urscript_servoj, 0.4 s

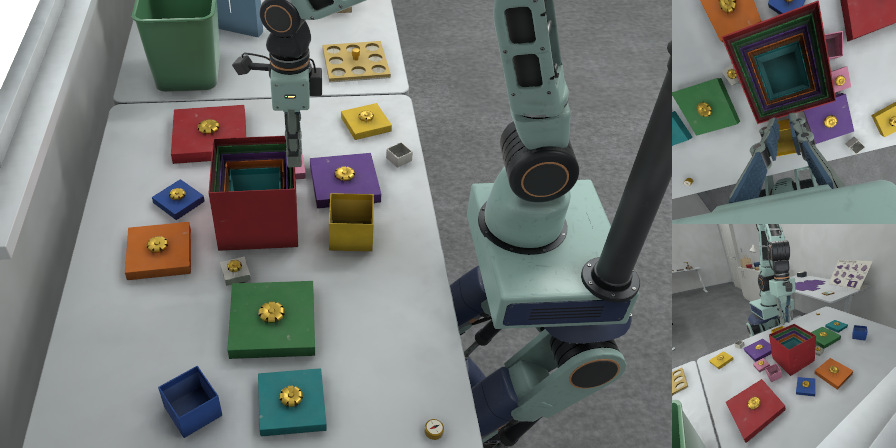R joints 2 10 -19 112 4 58 -22, 416 -140 993, 0 -1 -100, -2 -100 1, 20. Torso joints 305. Base. Camera 390 899 1857, -3 -70 -71, -100 5 0
servoj([0.0412, 0.1765, -0.3375, 1.9588, 0.0646, 1.0117, -0.3834])
rq_move(218)
set_torso([0.305])
set_base([0.000, 0.000, 0.0000])

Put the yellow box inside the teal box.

servoj([0.0248, -0.0088, -0.3411, 2.2497, -0.0074, 0.9042, -0.2861])
set_base([0.000, 0.000, 0.0001])
